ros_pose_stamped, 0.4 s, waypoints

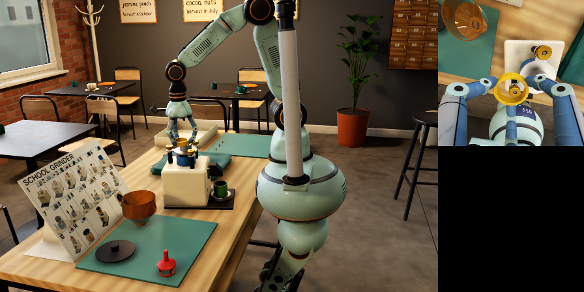R 359 139 277, 0 1 -100, -27 -96 -1, 53, tips 0 -34 146, 30 18 146, -30 18 146. Base. Camera -233 1433 738, 31 -89 -33, -95 -31 -3
pose: {position: {x: 0.3587, y: 0.1395, z: 0.2773}, orientation: {x: -0.991, y: 0.135, z: 0.003, w: 0.004}}
gripper: {position: 0.0528}
thumb: {thumb_x: 0.0000, thumb_y: -0.0337, thumb_z: 0.1458}
index: {index_x: 0.0299, index_y: 0.0177, index_z: 0.1461}
middle: {middle_x: -0.0298, middle_y: 0.0179, middle_z: 0.1459}
base: {forward: 0.0000, left: 0.0000, turn_left: 0.000}

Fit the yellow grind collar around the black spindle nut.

pose: {position: {x: 0.3696, y: 0.0785, z: 0.2748}, orientation: {x: -0.990, y: 0.140, z: 0.001, w: 0.000}}
gripper: {position: 0.0382}
thumb: {thumb_x: 0.0000, thumb_y: -0.0132, thumb_z: 0.1379}
index: {index_x: 0.0041, index_y: 0.0023, index_z: 0.1341}
middle: {middle_x: -0.0040, middle_y: 0.0021, middle_z: 0.1337}
